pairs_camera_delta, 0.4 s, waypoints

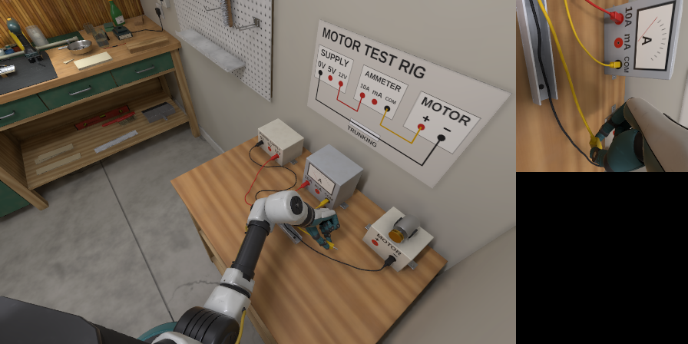R 201 200 731, 48 84 23, 50 -49 71, 2, tips 15 33 125, 17 56 126, 7 44 66, -10 42 58, -22 41 52. Base. Camera 767, -3 -65 -76

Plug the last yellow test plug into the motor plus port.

position x=+25 y=-4 z=-6 rotation rx=-5.5 ry=-13.1 rz=-12.5 grip=-2 thumb thumb_x=+2 thumb_y=+9 thumb_z=-2 index index_x=+1 index_y=-9 index_z=-3 middle middle_x=+0 middle_y=+0 middle_z=+0 ring ring_x=+0 ring_y=-1 ring_z=+0 little little_x=+0 little_y=+0 little_z=+0 | base forward=+0 left=+0 turn_left=+0.0
